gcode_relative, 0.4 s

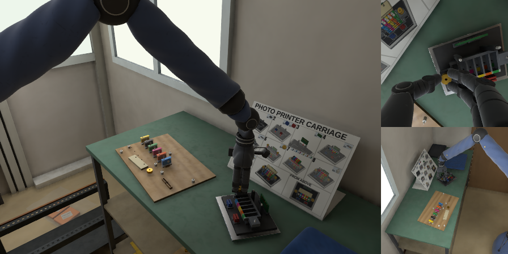R -49 -1082 71, 1 1 -100, -79 61 0, 11, tips 0 -17 175, 15 15 177, -15 17 177. Base. Camera -692 -567 736, 79 -39 -47, -45 -89 -1

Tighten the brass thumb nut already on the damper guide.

G91 G1 X0.0 Y-0.9 Z0.0 A0.2 B0.3 C-20.9 S0.0
M100 (thumb) 0.0 1.5 -0.4
M100 (middle) 0.0 -1.2 -0.6
